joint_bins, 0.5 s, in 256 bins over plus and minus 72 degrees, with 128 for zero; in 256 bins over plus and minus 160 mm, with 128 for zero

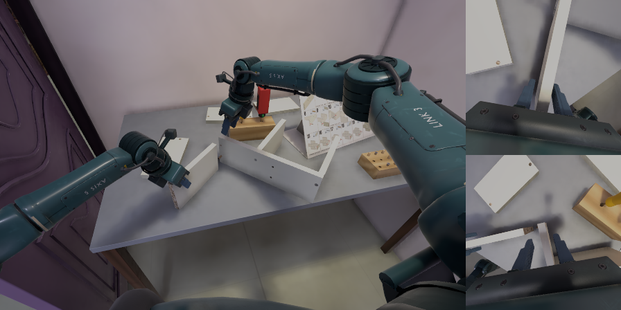R joints 92 29 -107 52 -74 62 -16, 661 -241 169, 24 17 -96, 58 -81 0, 40. L joints 64 10 -76 71 -118 65 4, 559 -49 92, 25 -34 -91, -81 -59 0, 34. Torso joints 406. Base. Head -22 42. Camera 107 -32 580, 69 -28 -67, -37 -93 0

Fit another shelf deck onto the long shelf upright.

128 128 128 128 128 128 128 92 102 149 135 148 110 72 125 78 128 128 128 128 128 128
